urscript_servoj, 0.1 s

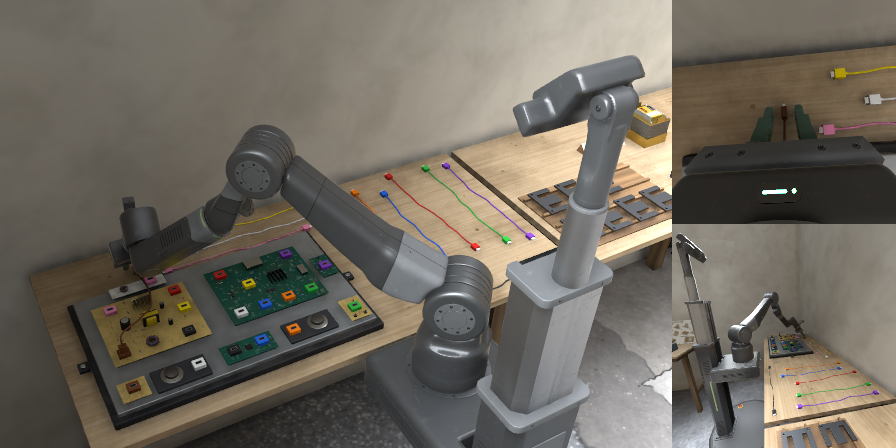R joints -48 64 65 -46 35 83, 653 444 39, 56 0 -83, -1 -100 0, 30. Torso joints 444. Base. Camera -761 731 1206, 69 -39 -61, -48 -88 2
servoj([-0.8293, 1.1224, 1.1375, -0.8099, 0.6110, 1.4511])
rq_move(186)
set_torso([0.444])
set_base([0.000, 0.000, 0.0000])

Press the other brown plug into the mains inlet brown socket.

servoj([-0.8200, 1.1441, 1.0311, -0.5577, 0.7035, 1.2186])
set_base([0.000, 0.000, 0.0001])
